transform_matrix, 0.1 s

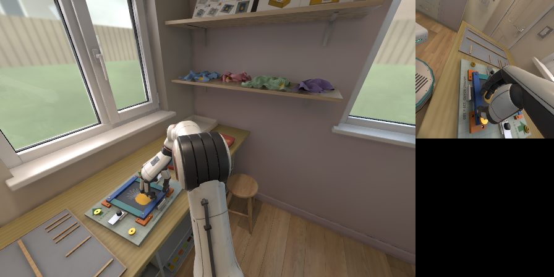R 554 -100 868, 1 -1 -100, 14 99 -1, 30, tips 20 41 177, 33 92 178, 8 92 177, -14 57 94, -30 55 85. Base. Camera 8 94 1452, 64 -59 -49, -68 -73 0
matrix: -0.990 0.143 0.013 0.554 0.143 0.990 -0.011 -0.100 -0.015 -0.009 -1.000 0.868; gripper: 0.030; thumb: 0.020 0.041 0.177; index: 0.033 0.092 0.178; middle: 0.008 0.092 0.177; ring: -0.014 0.057 0.094; little: -0.030 0.055 0.085
base: 0.000 0.000 0.000

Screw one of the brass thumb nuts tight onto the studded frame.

matrix: -0.998 -0.056 -0.001 0.556 -0.056 0.998 0.002 -0.100 0.001 0.002 -1.000 0.867; thumb: 0.019 0.041 0.177; middle: 0.008 0.093 0.177; ring: -0.014 0.057 0.093; little: -0.030 0.055 0.084
